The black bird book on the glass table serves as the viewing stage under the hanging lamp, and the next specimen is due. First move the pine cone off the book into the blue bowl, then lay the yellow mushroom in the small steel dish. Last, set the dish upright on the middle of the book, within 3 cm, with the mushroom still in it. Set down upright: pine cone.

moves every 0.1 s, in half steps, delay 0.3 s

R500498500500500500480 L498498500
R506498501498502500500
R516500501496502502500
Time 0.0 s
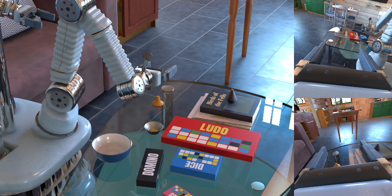C529 R512688657545509589589493455094e443617619 L395673732593516468468499405094e309620691

R534508505491504507500 L500496498
R553516509485508511500
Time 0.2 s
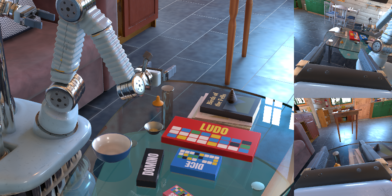C529 R512689657546509589589493455082e443617619 L395673732593516468468499405094e309620691

R571520510479512514500
R583524511476516516500
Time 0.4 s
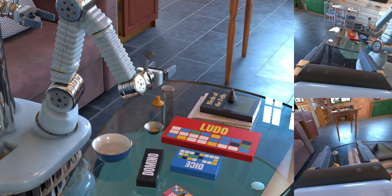C529 R515689657546511588589493454074e443617619 L395673732593516468468499405094e309620691

R591526514474516518500
R593528514474516520500
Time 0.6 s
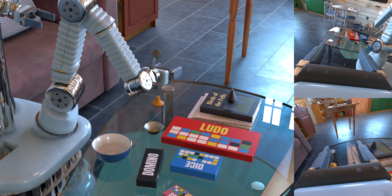C529 R521691659548519586587494452074e444617619 L395673732593516468468499405094e309620691

R593528512474516520500
R593526512474516520500
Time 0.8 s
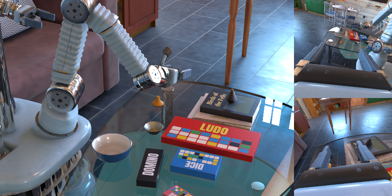C529 R528694660551527582586495449074e446618619 L395673732593516468468499405094e309620691

R591526512476516520500
R589526512476516522500
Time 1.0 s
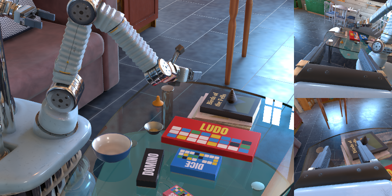C529 R541698662553541575583497444074e450619618 L395673732593516468468499405094e309620691

R589528514478516522500
R589528512478516520500
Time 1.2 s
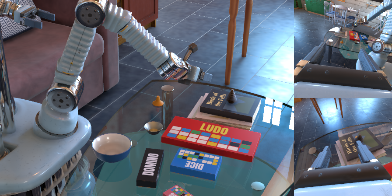C529 R551701663553551568580498440074e456620619 L395673732593516468468499405094e309620691

R581532513480512518500
R571536514485510515500
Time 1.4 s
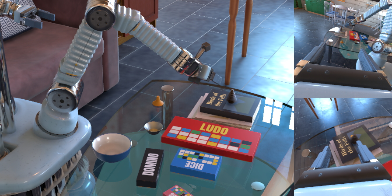C529 R560704665551561560577499436074e462623619 L395673732593516468468499405094e309620691

R549534514489508509500
R527526510
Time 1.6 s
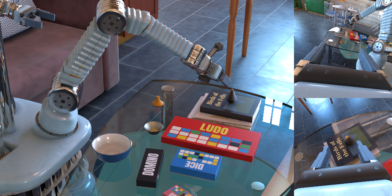C529 R570708666549569553573500432074e470627620 L395673732593516468468499405094e309620691

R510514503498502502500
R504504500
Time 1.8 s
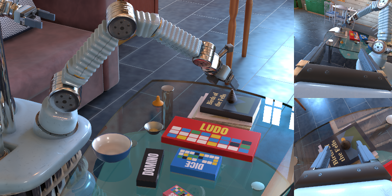C529 R577712668547574548571500430074e478632623 L395673732593516468468499405094e309620691

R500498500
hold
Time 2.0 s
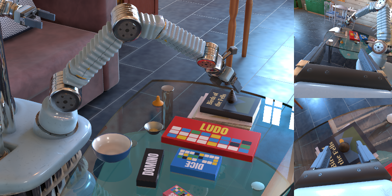C529 R579715669547575547571500429074e481634625 L395673732593516468468499405094e309620691

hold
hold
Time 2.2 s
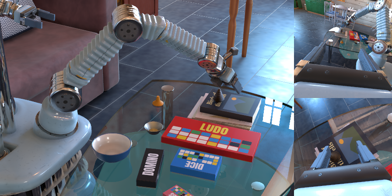C529 R579715669546576546571500429074e482635625 L395673732593516468468499405094e309620691

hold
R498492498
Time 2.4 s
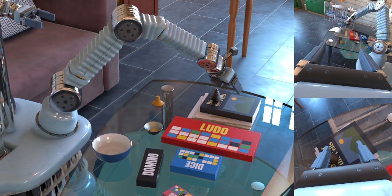C529 R579715669546576546571500429074e482635625 L395673732593516468468499405094e309620691

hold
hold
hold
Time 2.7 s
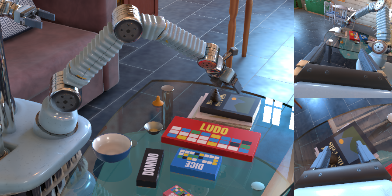C529 R579715669546576546571500429074e482635625 L395673732593516468468499405094e309620691

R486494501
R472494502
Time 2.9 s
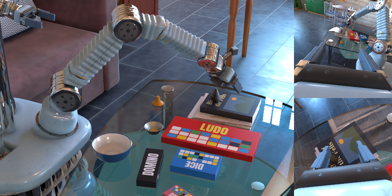C529 R579715669546576546571500429074e482635625 L395673732593516468468499405094e309620691

R451492504500502498500
R437496508
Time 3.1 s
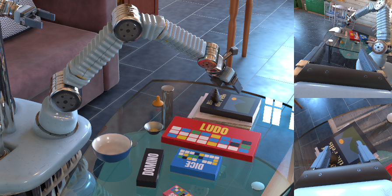C529 R579715669546576546571500429074e482635625 L395673732593516468468499405094e309620691

R437504510
R449516512
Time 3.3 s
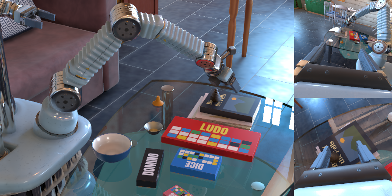C529 R576715669546576546571500429074e480633625 L395673732593516468468499405094e309620691

R477530514
R501538514
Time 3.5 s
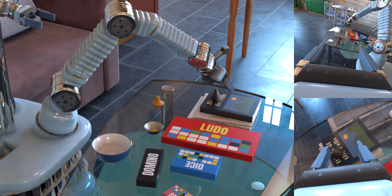C529 R570714670548575546570500428074e475630624 L395673732593516468468499405094e309620691

R511544513
R513540513500502500481
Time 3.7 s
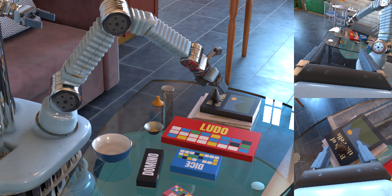C529 R564716671548575546570500428074e473628623 L395673732593516468468499405094e309620691

R509532509
R507522507
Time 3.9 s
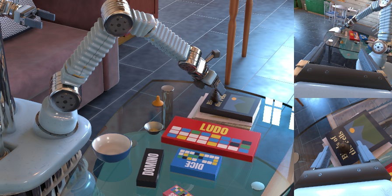C529 R564721673547575546570500428074e475630624 L395673732593516468468499405094e309620691

R504510504
hold
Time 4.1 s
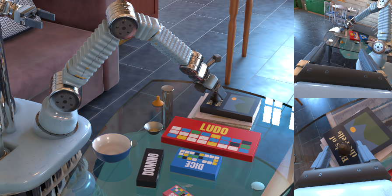C529 R566726674547575546570500428067e479632624 L395673732593516468468499405094e309620691

hold
R498494498500500500497
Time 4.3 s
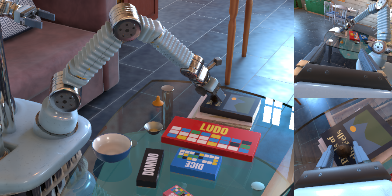C529 R567729675548575545569500428055e481634624 L395673732593516468468499405094e309620691

hold
R498496500500500500497
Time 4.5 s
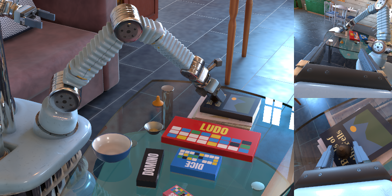C529 R567729675548575545569500428055e482635624 L395673732593516468468499405094e309620691

hold
R500496500500500500497
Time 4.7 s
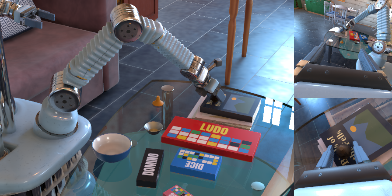C529 R567729675548575545569500428052e481635624 L395673732593516468468499405094e309620691

hold
R498496500500500500497
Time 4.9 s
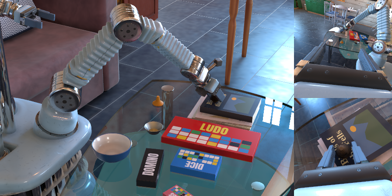C529 R567729675547575545569500428049e481634625 L395673732593516468468499405094e309620691

hold
R498494498500500498497
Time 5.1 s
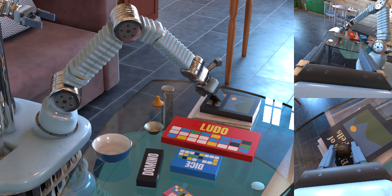C529 R567729675547576545569500428046e481635625 L395673732593516468468499405094e309620691

R500484498
R496470496
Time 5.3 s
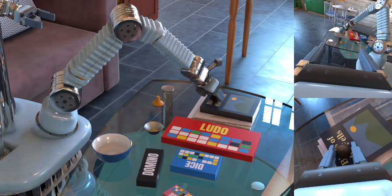C529 R567729675547576545569500428045e481635625 L395673732593516468468499405094e309620691

R479452486500498500500
R461444468500496500500
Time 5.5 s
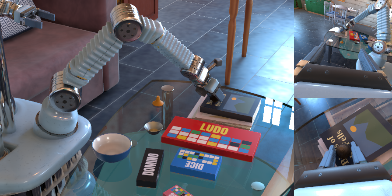C529 R567729675548575545569500428045e481634624 L395673732593516468468499405094e309620691

R438458448500496500500
R421484435500494502500
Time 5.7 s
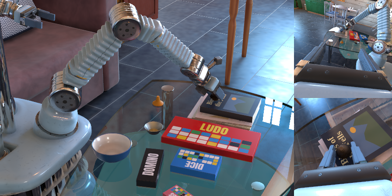C529 R567727675548575545569499428045e480633625 L395673732593516468468499405094e309620691

R414496430500492502500
R412498428500492500500
